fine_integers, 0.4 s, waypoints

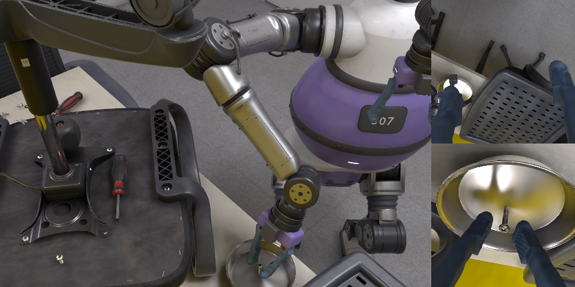R 541 -305 52, 31 -32 -89, 72 70 0, 26. L 373 -52 341, 0 0 -100, 0 100 0, 100. Camera 1040 -377 895, -71 -4 -70, -6 100 1
54133,-30548,5190,10513,24915,-2522,2604,37272,-5191,34149,-16,-31405,17,10000

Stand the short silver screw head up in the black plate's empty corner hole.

54980,-33170,20807,10497,24922,-2506,2604,37272,-5192,34148,-16,-31405,16,10000
